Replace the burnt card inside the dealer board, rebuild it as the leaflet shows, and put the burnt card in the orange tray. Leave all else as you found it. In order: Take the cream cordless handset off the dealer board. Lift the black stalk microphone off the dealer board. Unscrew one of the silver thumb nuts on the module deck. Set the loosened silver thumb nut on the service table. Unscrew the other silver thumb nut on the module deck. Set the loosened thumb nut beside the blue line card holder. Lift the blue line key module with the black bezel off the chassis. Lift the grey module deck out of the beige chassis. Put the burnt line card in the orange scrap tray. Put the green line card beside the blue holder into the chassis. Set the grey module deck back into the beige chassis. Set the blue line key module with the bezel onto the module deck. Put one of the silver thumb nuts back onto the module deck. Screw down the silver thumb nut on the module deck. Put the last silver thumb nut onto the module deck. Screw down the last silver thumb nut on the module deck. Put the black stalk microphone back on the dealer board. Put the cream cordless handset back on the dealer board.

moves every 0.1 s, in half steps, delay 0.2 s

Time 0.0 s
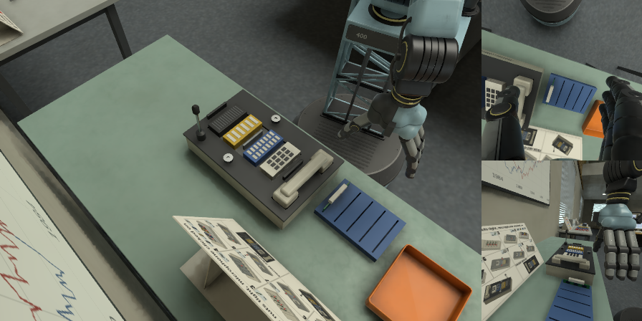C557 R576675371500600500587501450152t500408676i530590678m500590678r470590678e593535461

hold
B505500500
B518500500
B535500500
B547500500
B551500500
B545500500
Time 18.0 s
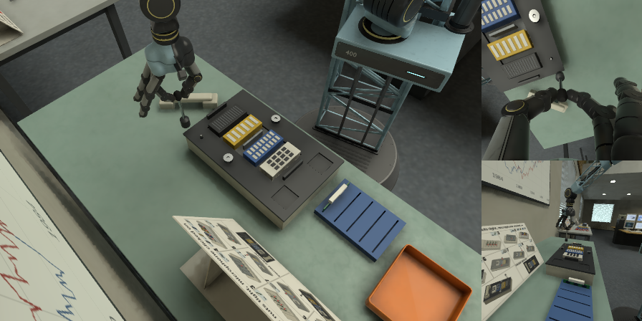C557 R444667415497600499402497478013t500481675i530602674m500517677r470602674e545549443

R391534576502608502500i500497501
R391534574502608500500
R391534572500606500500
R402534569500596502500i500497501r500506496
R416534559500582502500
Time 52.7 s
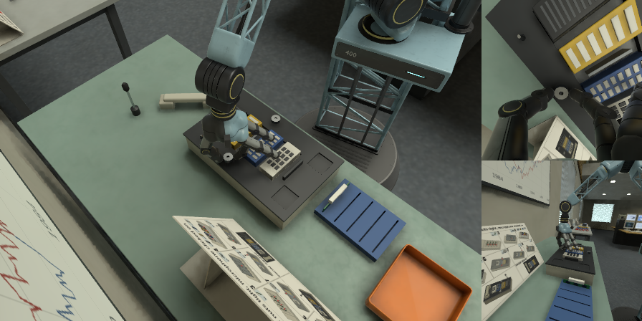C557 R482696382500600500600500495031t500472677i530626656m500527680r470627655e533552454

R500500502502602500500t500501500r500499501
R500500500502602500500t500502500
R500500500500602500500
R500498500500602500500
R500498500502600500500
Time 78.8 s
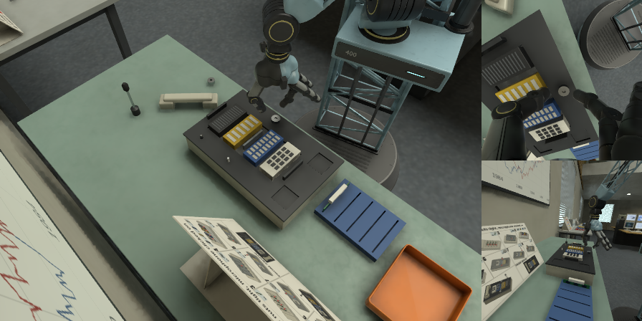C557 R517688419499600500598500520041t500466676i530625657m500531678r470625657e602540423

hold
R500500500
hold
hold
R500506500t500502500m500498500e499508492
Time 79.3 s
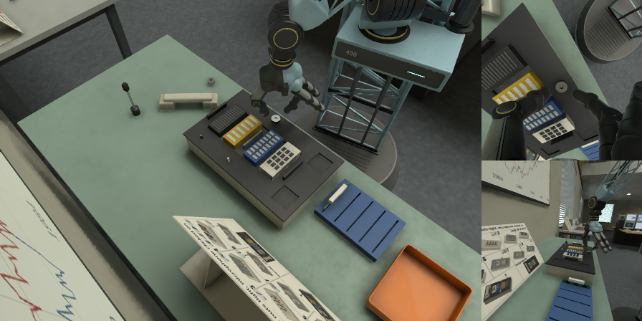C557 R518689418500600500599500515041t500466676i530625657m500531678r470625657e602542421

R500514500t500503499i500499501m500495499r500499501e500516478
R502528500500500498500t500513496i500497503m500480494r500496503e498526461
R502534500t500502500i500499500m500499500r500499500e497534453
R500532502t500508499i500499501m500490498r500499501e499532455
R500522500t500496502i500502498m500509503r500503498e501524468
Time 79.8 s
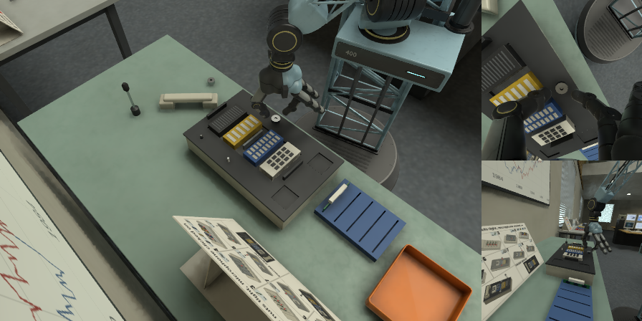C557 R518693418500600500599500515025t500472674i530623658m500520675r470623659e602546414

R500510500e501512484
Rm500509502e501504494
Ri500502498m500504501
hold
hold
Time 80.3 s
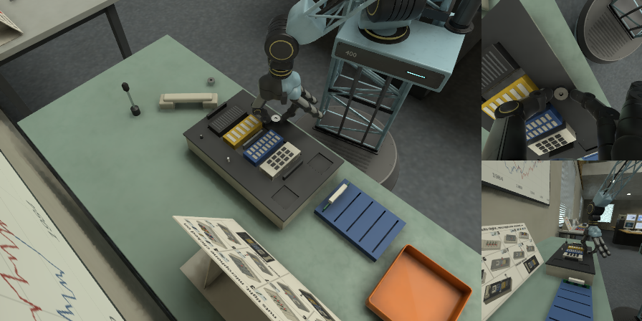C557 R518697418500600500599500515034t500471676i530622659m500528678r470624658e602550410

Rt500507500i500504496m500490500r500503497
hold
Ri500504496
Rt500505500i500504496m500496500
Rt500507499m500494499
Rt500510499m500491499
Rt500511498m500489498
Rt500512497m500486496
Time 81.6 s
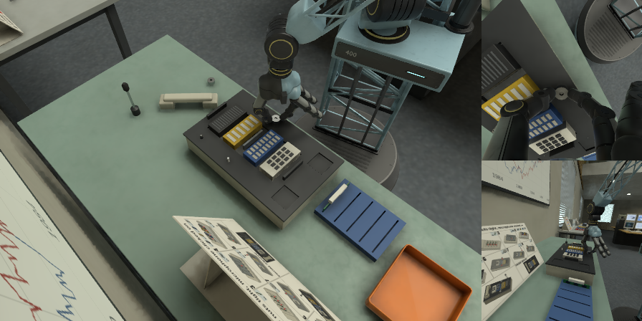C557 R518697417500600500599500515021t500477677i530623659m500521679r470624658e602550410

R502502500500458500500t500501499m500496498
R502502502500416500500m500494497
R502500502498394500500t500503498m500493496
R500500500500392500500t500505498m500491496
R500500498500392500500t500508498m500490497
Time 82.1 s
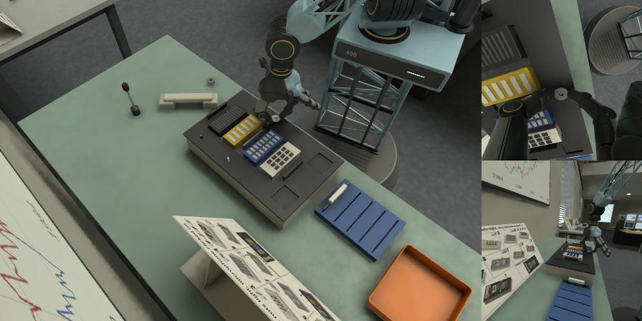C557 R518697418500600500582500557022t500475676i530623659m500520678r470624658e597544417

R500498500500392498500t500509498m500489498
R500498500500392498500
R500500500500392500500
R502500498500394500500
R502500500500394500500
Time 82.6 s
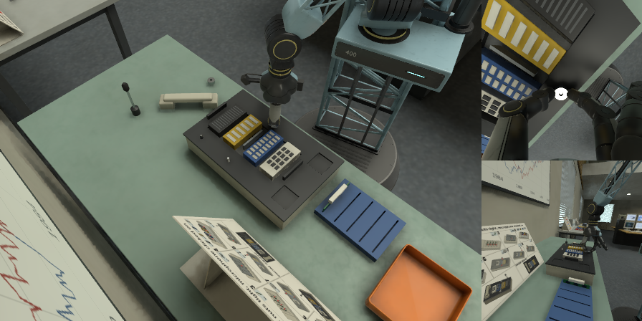C557 R517697418500600500500500600021t500476676i530623659m500520679r470624658e588538430

R502500500500392500500t500502500m500497499
R502500500500394498500t500503499m500496498
R502502500500396498500t500504499m500494497
R500502498500398500500t500506498m500491496
R500500500498398500500t500506498m500489496
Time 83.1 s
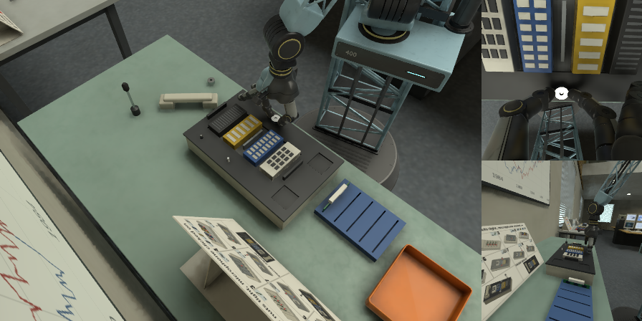C557 R518697418500600501420499559022t500476676i530623659m500521679r470624658e582535440

R500500500500398498500t500507498m500486496
R500500500500396498500
R500500498500396500500
R502500498498398500500
R502502498500398500500
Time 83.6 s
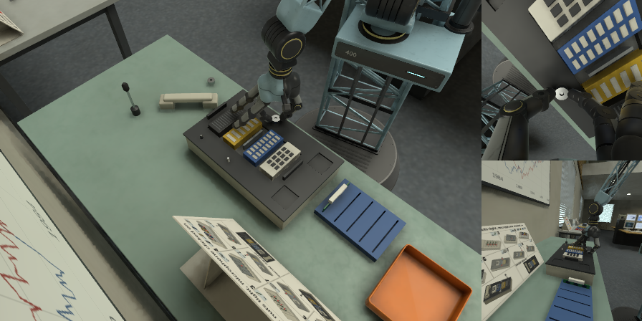C557 R517697418500600501402500481021t500477676i530623659m500521678r470624658e577533446

R502500498500398500500t500501499m500496499
R502500498500398500500t500502500m500494499
R502502500500398498500t500503499m500492498
R502502500500398498500t500505499m500490498e485500516
R502502500500400498500t500507498m500488496
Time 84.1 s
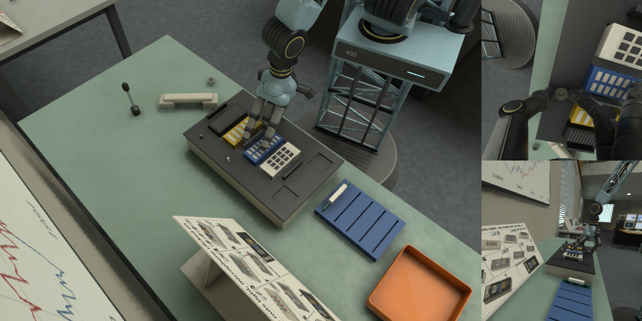C557 R517697417499600500454500411022t500475676i530623659m500521679r470624658e573532452

R502500500500400500500t500508498m500486496
R502502500500402500500
R502502500498402500500
R502502500500402500500t500502499m500498499
R500502500500402500500t500505498m500498498
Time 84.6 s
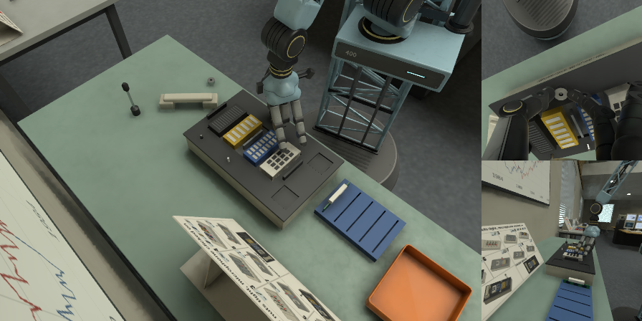C557 R518697417500600500547500412021t500475677i530623659m500519679r470624658e568532459

R500502500500402500500t500507498
R500502500500400498500t500509497m500495497
R502500500500398500500t500511496m500493497
R502500498500398500500t500512496m500491497
R502500498498398500500
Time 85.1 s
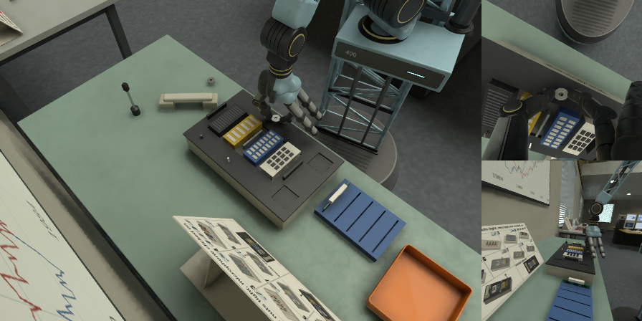C557 R517697418500600500598500481022t500476676i530623659m500521678r470624658e563533464

R502500498498402498500
R502500498500414500500
R502500498500428500500
R504500499500434500500t500501500m500497500
R502500500500448500500m500494500
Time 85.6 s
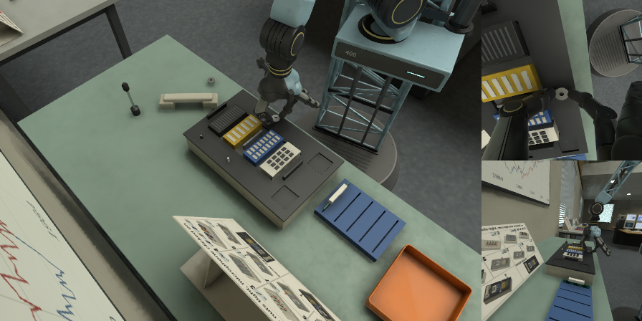C557 R517697418500600500585500552021t500477676i530623659m500521678r470624657e559533469

R502500500500472500500m500492500
Rt500503500m500489499
Rt500505499m500487497
Rt500507498m500486495
R500502498i500503497m500489495r500502498
R500502498500504500500t500503499i500501499m500496498r500501499
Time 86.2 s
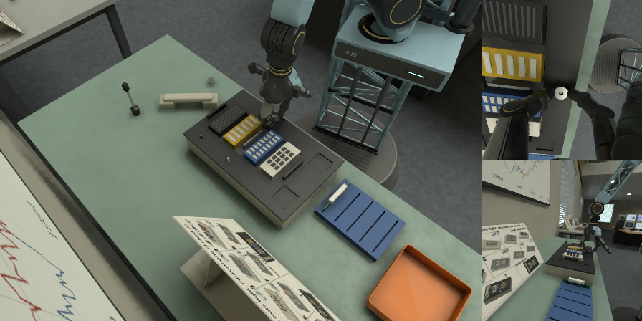C557 R518697418500600500566500575021t500475677i530623659m500520680r470624657e557534472

R500500498500512500500t500499500i500501500m500501500r500501500e495500503
R500498498500544500500m500501501
R500496500500578500500t500498500i500501499
R500496498500598500500i500500501m500501500
R502498500500604500500t500497500i500498502m500502500
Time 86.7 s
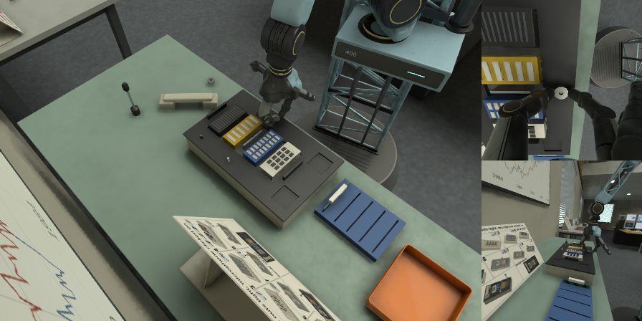C557 R518696418500600500584500554025t500474677i530623659m500522680r470624658e558533471

R500500500500604500500t500494500i500501500m500507499
R500500500500602498500t500492499i500501499m500508498
R500498500500602500500t500495499i500503497m500505498
R500500500500602500500t500499499
R500500500500600500500t500502500m500499500
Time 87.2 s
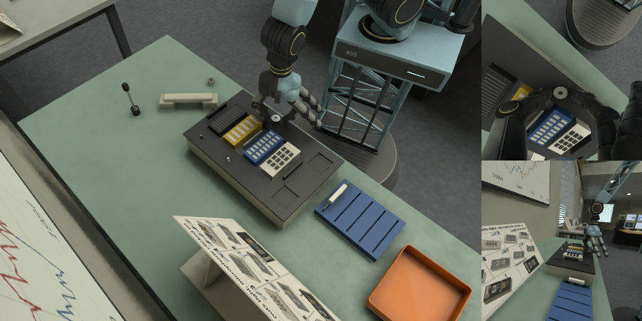C557 R518696418500600500594500467039t500467676i530623658m500529678r470624658e563532465

R500500500500598500500t500503500m500499500
R498500500500598500500
R500500500500598500500
R500500500500598498500
R500500500500596498500
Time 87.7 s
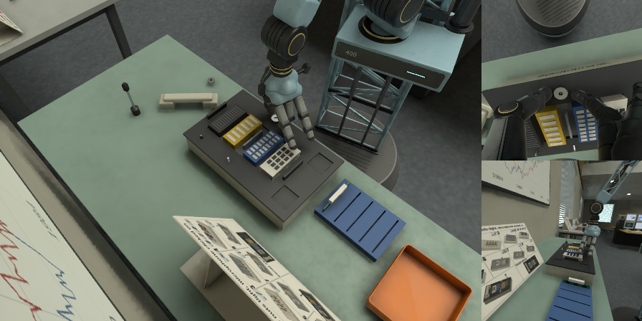C557 R518696417500600499534500406036t500469676i530624657m500528678r470624658e568532460

R500500500502596500500
R500500500502598500500
R500500500500598500500
R500500502500598500500
R500500502500598500500
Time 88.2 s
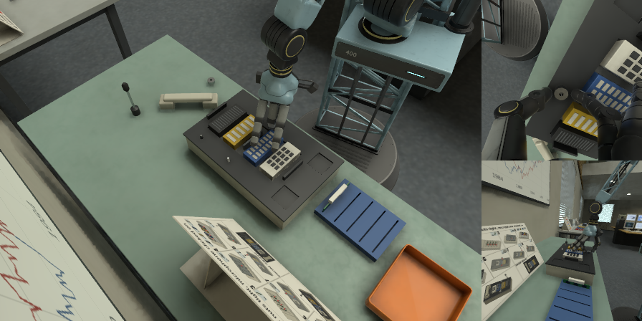C557 R518696417500600500451500413035t500470676i530624657m500528678r470624658e572532455

R500500500500598500500
R500500500500600500500
R500500500500600500500
R500500500502602500500
R500500500502602500500
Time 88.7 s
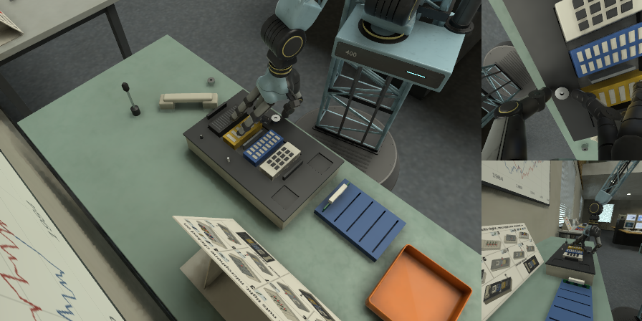C557 R517696418500600500402500483035t500470676i530624657m500528678r470624658e576533449

R500500500500602500500
R500500500500600502500
R500500502500602502500
R500500500500604500500
R500500500500606500500
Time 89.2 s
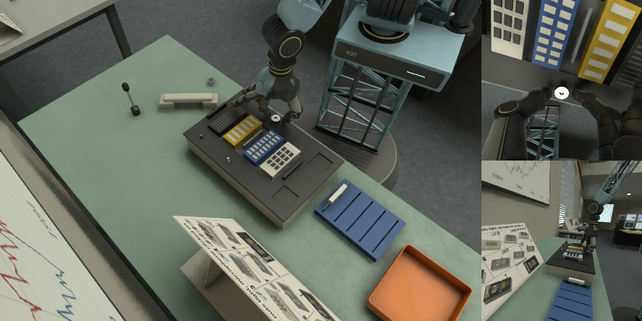C557 R517696418500600500425500567035t500470676i530624657m500528678r470624658e581534443

R500500500500606500500
R502500500502606500500
R502500500500606500500
R500500500500606500500
R500500500500606500500
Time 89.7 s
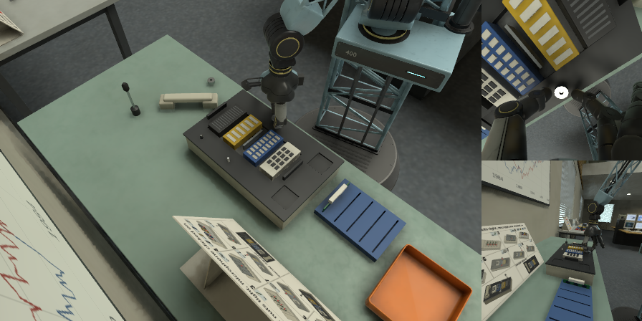C557 R518696418500600500510500599035t500470676i530624657m500528678r470624658e587536434

R500500500502606500500
R500500500502606500500
R500504500500606500500
R500506500500608500500
R500506500500584500500
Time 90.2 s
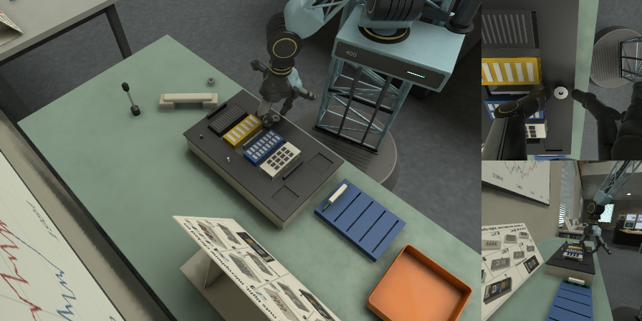C557 R518696418501600500586500550035t500470676i530624657m500528678r470624658e595542422

R500504500500542500500
hold
hold
hold
Rt500508500i500502498m500490500r500502498
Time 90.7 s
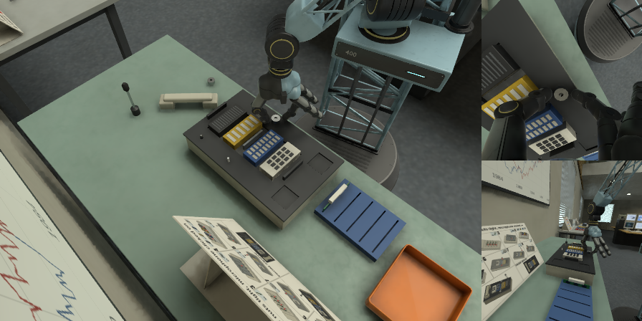C557 R518697418501600500599499514035t500470676i530624657m500528678r470624658e598545416

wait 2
Rt500505500
Rt500507499m500494499
Rt500509498m500491498
Rt500510497m500488497
Rt500511496m500486495
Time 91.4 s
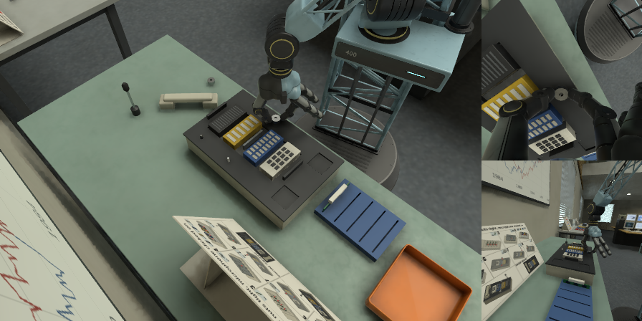C557 R518697418501600500599500515023t500475677i530626655m500521679r470624658e598545416

Rt500512495m500484494
Rt500513494m500484493
hold
hold
hold
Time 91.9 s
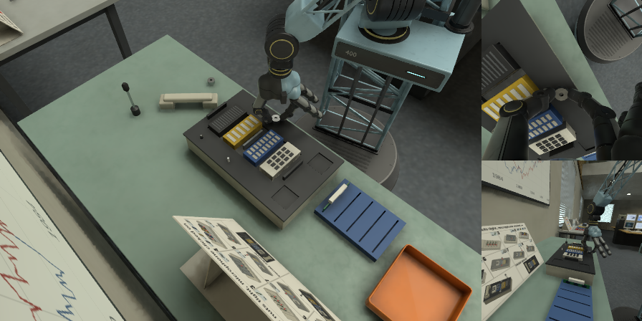C557 R518697418501600500599499515021t500476676i530626655m500520679r470624658e598545416

R502498500500458500500
R502498500500416500500
R500498500500392500500t500502500m500498500
R500498500500390500500t500503501m500497500
R502498500500390500500t500504501m500495500
R500500500500392500500t500507500m500492499
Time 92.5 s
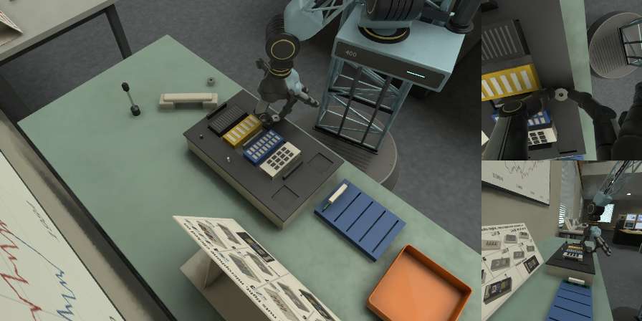C557 R518697418501600500576499565022t500475676i530626655m500521679r470624658e592540425

R500500500500392500500t500509498m500490497
R500502500500392500500t500510496m500488495
R502502500500390500500
R502500500500390500500
R502500500500392500500
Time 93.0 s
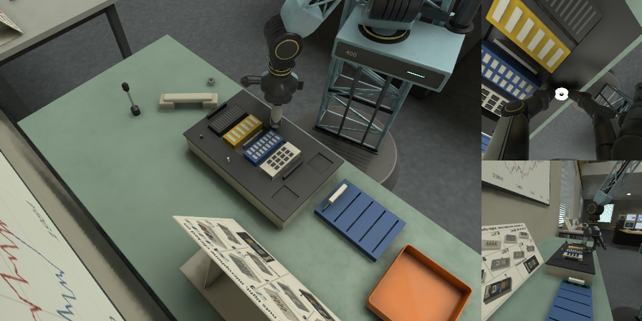C557 R517697418500600501492499600021t500476677i530626655m500521679r470624658e585536436

R500500500500394498500
R500500500500394498500
R500500500498396500500t500500499m500495498
R500500500498396500500m500492498
R500500500500398500500t500501499m500489497
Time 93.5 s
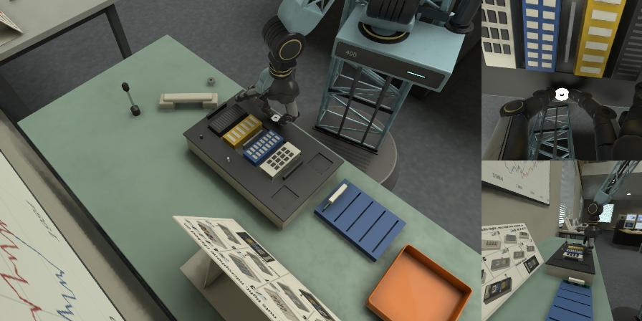C557 R517697417500600501414499552021t500477676i530626655m500522679r470624658e578534444

R500500500500398500500t500503498m500486496
R502500500500398498500t500505498m500484495
R502500500500398498500t500507498m500483494
R502500498500398498500
R504500501500398500500t500503500m500498499
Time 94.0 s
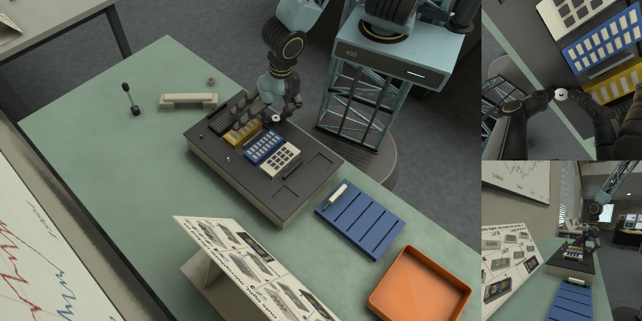C557 R517697417500600500407500464022t500475676i530626655m500520679r470624658e573533451

R504500501500398500500t500505500m500497499
R504500501500400500500t500507500m500496499
R502500500500402498500t500509499m500493497
R500500498500402498500t500509498m500490497
R500502498498402498500t500510497m500487496
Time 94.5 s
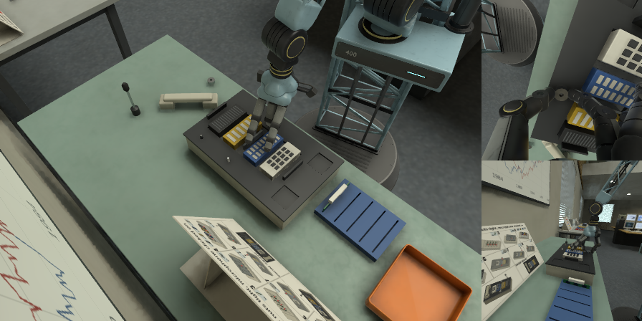C557 R518697418499600500470500405022t500476677i530626655m500522679r470624658e569532457

R500500498498402500500
R502500498498402500500
R502502498500400500500
R500502498500398500500t500501498m500497499e485502516
R500500498500398500500t500502497m500496499
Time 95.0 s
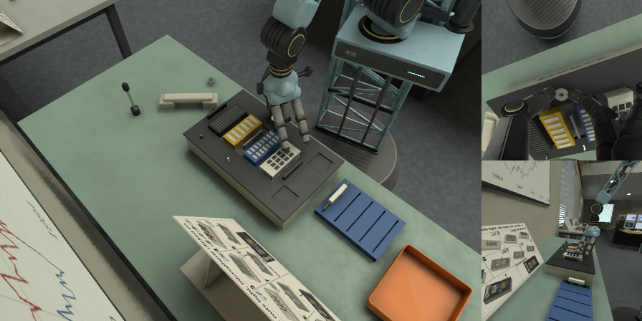C557 R518697418500600500553500415021t500476677i530626655m500521679r470624658e565532462

R502500498500398500500t500504496m500494498
R500500500500398500500t500507495m500492497
R500500500498398500500t500510495m500491496
R500500498498398500500t500512496m500490496
R500500498498396500500
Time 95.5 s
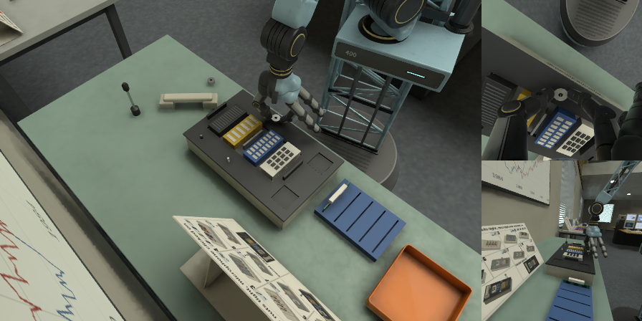C557 R518697418500600500599500490022t500474675i530626655m500520678r470624658e560533468

R500498498500396500500
R500498498500400502500t500502501m500498500
R502498498500430502500t500504502m500497500
Rt500505503m500494500
Rt500507502m500491499
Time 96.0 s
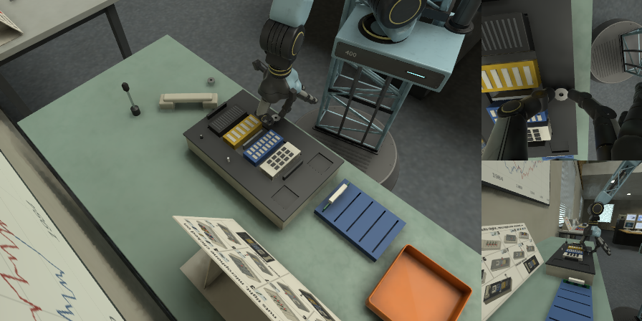C557 R517697418500600500571500571022t500475675i530626655m500521679r470624658e555534474

Rt500509500m500489497
Rt500509497m500487495
Rt500506498m500492497r500501499
R502502500500506498500t500501500m500499500
R502500500500524498500t500499500m500501500r500501500
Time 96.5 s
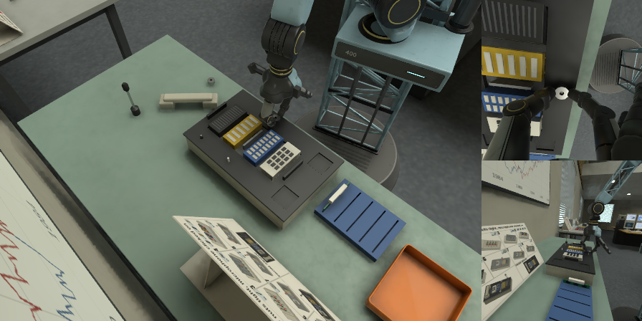C557 R517697418500600500566500575021t500477678i530626655m500521679r470624658e556534474

R502498500500560498500t500499500r500501499
R502498500500592500500t500499500m500501500
R500498500500606500500t500499499m500502500r500500501
R500498500500606500500t500496499m500505500r500500501
R500500502500602498500t500494497i500499501m500506499
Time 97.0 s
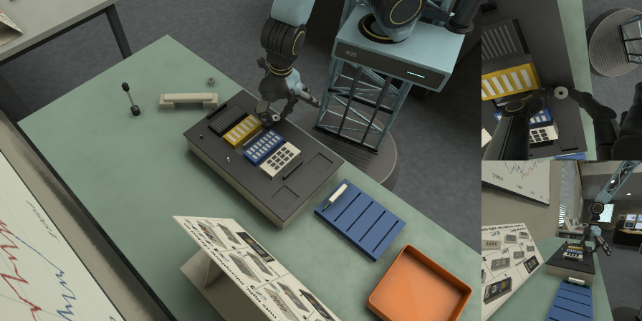C557 R518696417500600500592500538025t500474679i530626655m500523680r470625657e558534472

R500500500500602498500t500493497m500506499r500501499
R500500500502602500500t500497498m500503499
R500500498502600500500t500500499i500499501m500501499
R500500500500598500500
R498500500500598500500t500502500m500499500
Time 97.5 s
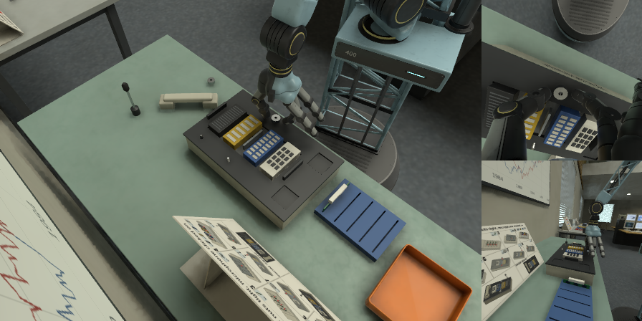C557 R518696417500600500582500443038t500468676i530625656m500529679r470625656e564532464

R500500500500598500500
R500500498500598500500
R500500500500598500500
R500500502500598500500
R500500502502596500500
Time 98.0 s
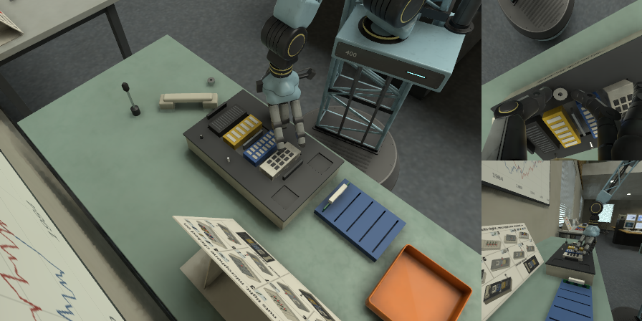C557 R518696417500600499518499402035t500470676i530625656m500528678r470625657e567532460

R500500500500596498500
R500500500500598500500
R500500502500598500500
R500498500500598500500
R500500500500598500500
